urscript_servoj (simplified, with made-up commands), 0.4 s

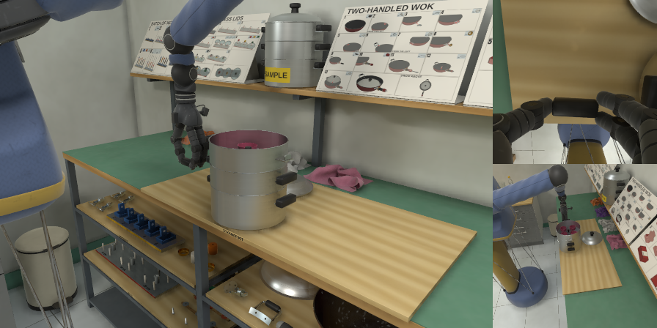R joints 108 5 -120 109 -58 8 -77, 628 116 125, 0 0 -100, -3 -100 0, 56, tips 0 -40 176, 15 38 178, -15 39 178. Torso joints 786. Camera -44 -806 473, 68 67 -31, 70 -71 0
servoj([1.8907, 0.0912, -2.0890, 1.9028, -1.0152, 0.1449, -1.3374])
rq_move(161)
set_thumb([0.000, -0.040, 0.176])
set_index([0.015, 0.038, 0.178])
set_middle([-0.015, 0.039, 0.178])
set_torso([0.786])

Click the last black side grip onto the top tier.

servoj([2.0219, 0.1792, -2.0046, 1.9673, -1.0934, 0.2803, -1.2198])
rq_move(186)
set_thumb([0.000, -0.030, 0.174])
set_index([0.015, 0.031, 0.177])
set_middle([-0.015, 0.031, 0.177])
set_torso([0.785])
